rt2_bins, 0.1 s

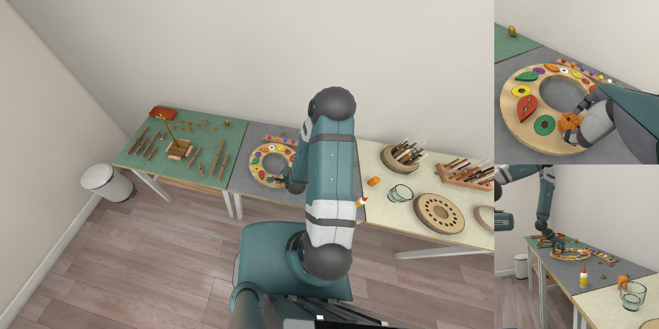R 450 35 52, 11 27 -96, 94 -34 1, 21, tips 15 21 124, 15 70 125, 7 44 66. Base. Camera 8 178 873, 53 4 -85, 7 -100 0

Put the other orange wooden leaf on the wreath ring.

0 128 129 126 129 126 127 238 128 128 128 128 128 128 128 128 128 128 128 128
